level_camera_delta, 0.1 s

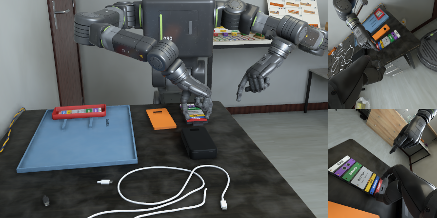R 99 387 982, 1 100 0, 100 -1 9, 29, tips 15 17 124, 16 77 125, 6 45 63, -10 42 56, -22 42 51. L 296 339 1022, 11 99 2, 97 -11 23, 0, tips 33 -77 94, 28 -109 121, 6 -41 64, -10 -37 59, -22 -37 55. Base. Camera 1161, 0 35 94, 100 1 0

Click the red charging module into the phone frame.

R499505500500500500485t501518497i501483497m500500500r500500500l501500500 L500500500t500500500i500500500m500500500r500500501l500500500 B500500500
